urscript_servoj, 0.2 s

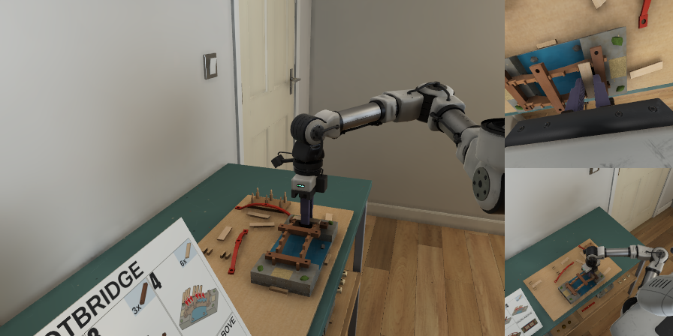R joints 73 103 -88 123 -78 85 51, 633 -71 78, -1 0 -100, -1 -100 0, 17. Torso joints 569. Base. Camera 416 765 529, 37 -86 -35, -92 -39 -3
servoj([1.2679, 1.7893, -1.5410, 2.1510, -1.3670, 1.4801, 0.8826])
rq_move(215)
set_torso([0.569])
set_base([0.000, 0.000, 0.0000])

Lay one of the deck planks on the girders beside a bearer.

servoj([1.2710, 1.7843, -1.5494, 2.1595, -1.3833, 1.4692, 0.8876])
rq_move(229)
